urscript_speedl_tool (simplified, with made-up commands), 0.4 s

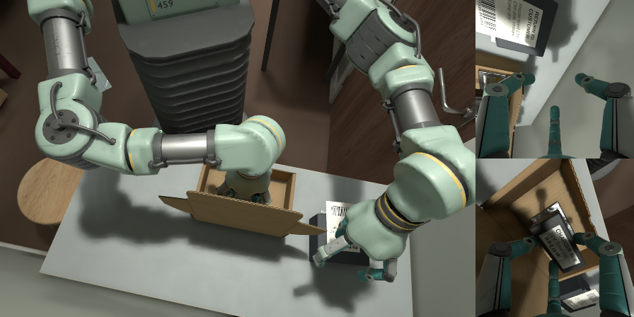R 42 622 183, 0 100 0, 95 0 33, 54, tips 0 -33 146, 35 20 147, -28 14 146. L 211 527 29, -18 93 -32, 70 -11 -70, 72, tips 0 45 146, 38 -22 147, -38 -22 147. Base. Camera 1534, 4 92 38, 100 -4 0

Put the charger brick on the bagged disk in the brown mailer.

right: speedl(in_tool([-0.002, -0.001, 0.061, 0.00, 0.00, 0.00]), a=5)
right: rq_move(182)
right: set_thumb([0.000, -0.008, 0.002])
right: set_index([0.012, 0.007, 0.004])
right: set_middle([-0.012, 0.008, 0.005])
left: speedl(in_tool([-0.001, -0.001, 0.000, 0.00, 0.00, 0.00]), a=5)
left: rq_move(125)
left: set_thumb([0.000, 0.000, 0.000])
left: set_index([0.000, 0.000, 0.000])
left: set_middle([0.000, 0.000, 0.000])
set_base([0.000, 0.000, 0.000])
